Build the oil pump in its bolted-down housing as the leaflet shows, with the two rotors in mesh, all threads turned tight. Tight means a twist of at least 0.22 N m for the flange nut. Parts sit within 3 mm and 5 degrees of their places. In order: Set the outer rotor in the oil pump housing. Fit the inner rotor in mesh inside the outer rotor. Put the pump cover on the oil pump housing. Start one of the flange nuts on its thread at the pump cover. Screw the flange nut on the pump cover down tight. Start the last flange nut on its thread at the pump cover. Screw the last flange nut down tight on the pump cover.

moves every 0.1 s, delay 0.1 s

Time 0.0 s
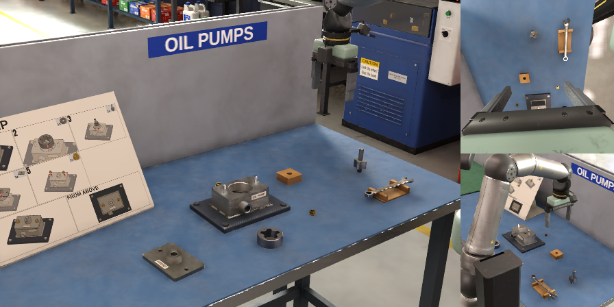C523 R565618628500600500557500418110e631534570

hold
B505500500
B517500500
B532500500
B545500501
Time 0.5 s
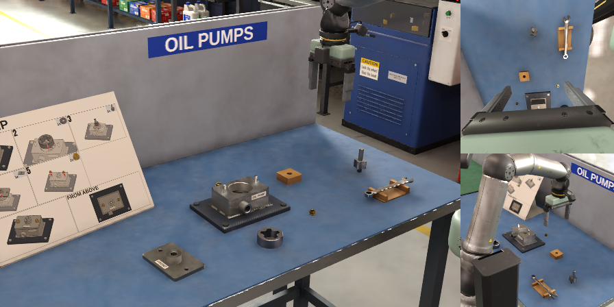C523 R562617625500600500557500418110e628534569

B552500501
B554500501
B551500501
B542500500
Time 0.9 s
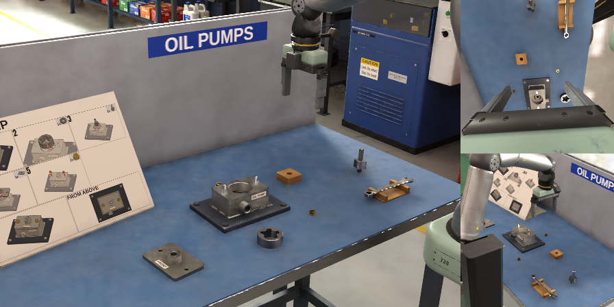C523 R542618612500600500558500418110e610534556

B529500500
B513500500
hold
hold
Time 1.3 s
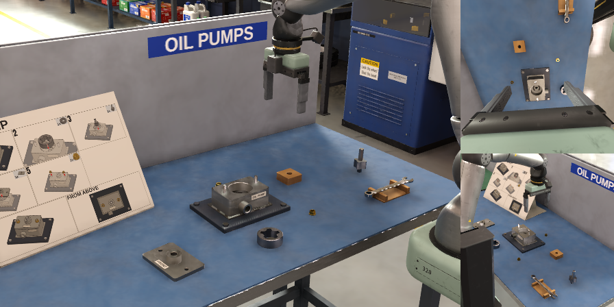C523 R533618605500600500558500418110e599534548

R499505492500500500491 B501500500
R496512482500499500475
R494517474
R495521469500499500482
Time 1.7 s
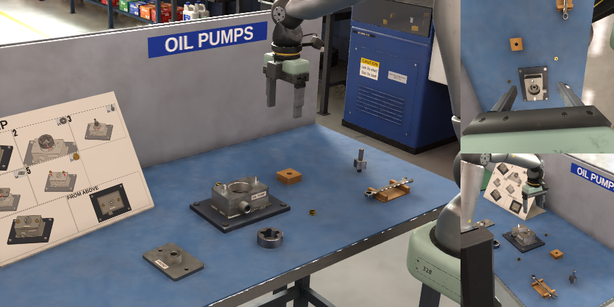C523 R533621600500600500558500419085e599533547

R493524464
R492527461500499500481
R493527460
R493527460500499500482
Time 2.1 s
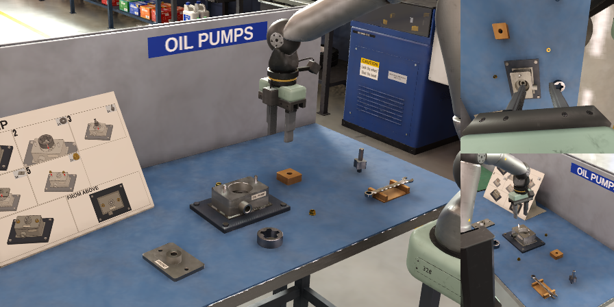C523 R529632584500600500559500419048e599533543

R492528461
R493529463500499500485
R494531464
R494534466499499500492
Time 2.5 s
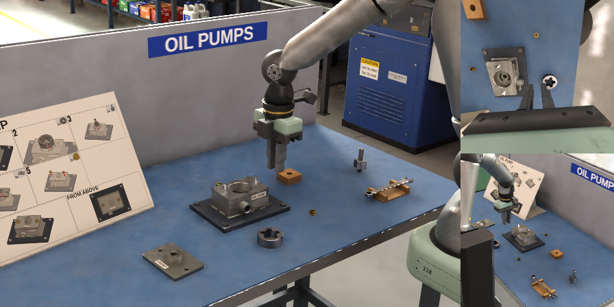C523 R526645567500600501560500420015e595533541

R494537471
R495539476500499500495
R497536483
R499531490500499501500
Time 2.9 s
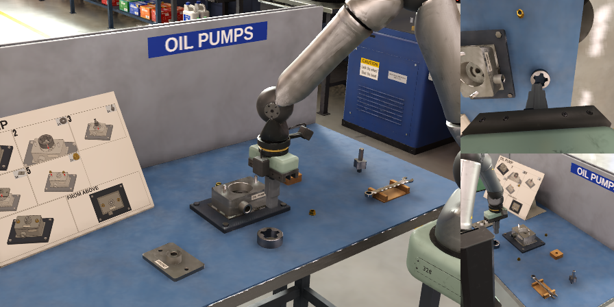C523 R524662555501600500561500421000e586537540

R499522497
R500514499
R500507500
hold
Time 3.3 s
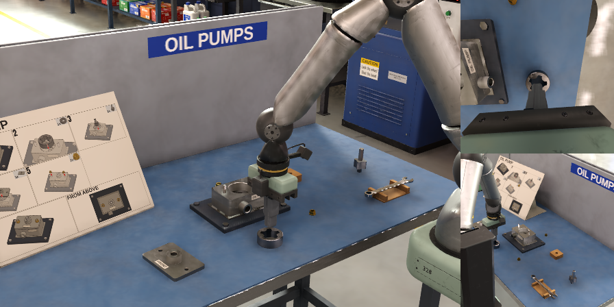C523 R524670554500600500562500421000e579541541

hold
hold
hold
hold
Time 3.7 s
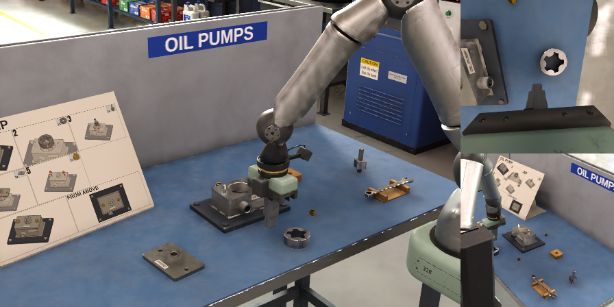C523 R523670554500600500562500421000e578541542

hold
R509500500500499500500
R519500500
R525500500500499500500
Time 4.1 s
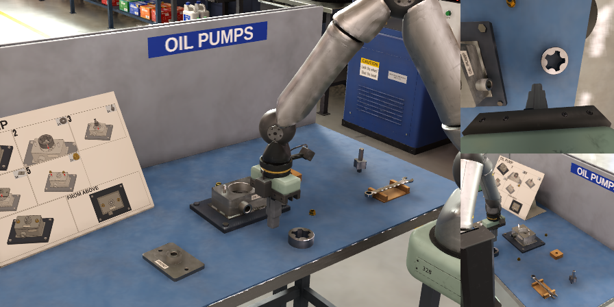C523 R526671554500600500563500422000e579540541

R526500500500498500500
R522500500
R515499500
R507500500
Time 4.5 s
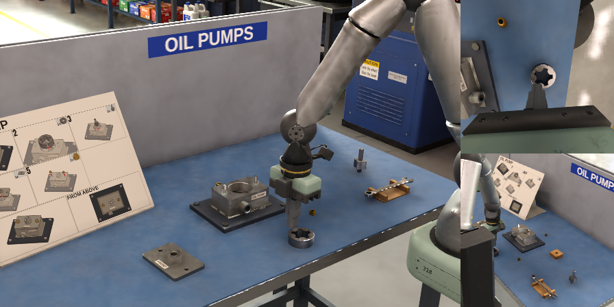C523 R536670554500600500564500423000e585537541

hold
hold
hold
R504500500
R508500500500501500500
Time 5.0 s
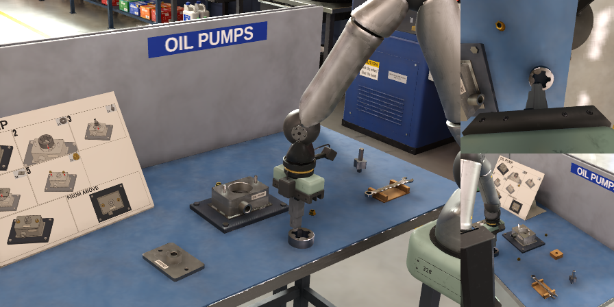C523 R538670554500600500564500423000e586537541

R508500500
R506500500
hold
hold
